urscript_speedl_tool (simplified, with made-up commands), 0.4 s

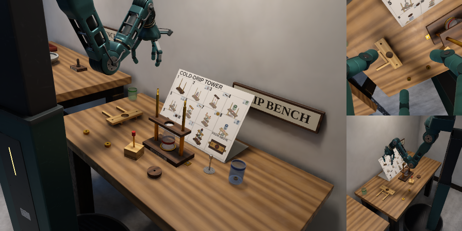R -87 353 1217, 1 100 -1, -29 -1 -96, 93, tips 0 -55 153, 47 27 152, -47 27 152. Base. Camera 687, 3 45 89, 100 -6 0

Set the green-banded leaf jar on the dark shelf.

speedl(in_tool([-0.127, -0.196, -0.020, -0.01, 0.00, -0.30]), a=5)
rq_move(94)
set_thumb([0.000, 0.000, 0.000])
set_index([0.000, 0.000, 0.000])
set_middle([0.000, 0.000, 0.000])
set_base([0.000, 0.000, 0.000])
